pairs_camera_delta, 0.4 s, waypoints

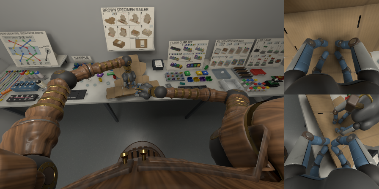R -28 -34 843, -52 -7 85, 73 -56 39, 12, tips 0 -20 168, 12 0 164, 0 12 164, -29 -2 174. L -119 -92 959, 1 60 80, -61 64 -47, 40, tips 0 29 179, 29 -1 179, -1 -30 180, -30 -1 180. Base. Head -8 56. Camera 763, 0 -57 -83

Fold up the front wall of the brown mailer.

R: position x=+1 y=-45 z=+28 rotation rx=+2.8 ry=-1.8 rz=+1.1 grip=-3 thumb thumb_x=+0 thumb_y=+4 thumb_z=+2 index index_x=-3 index_y=+0 index_z=+2 middle middle_x=+1 middle_y=-4 middle_z=+2 ring ring_x=+20 ring_y=+3 ring_z=-7 | L: position x=-1 y=+12 z=+13 rotation rx=-0.5 ry=+0.0 rz=-0.1 grip=+10 thumb thumb_x=+0 thumb_y=-2 thumb_z=+0 index index_x=-2 index_y=+1 index_z=+0 middle middle_x=+2 middle_y=-11 middle_z=+4 ring ring_x=-12 ring_y=+2 ring_z=+5 | base forward=+0 left=+0 turn_left=+0.0
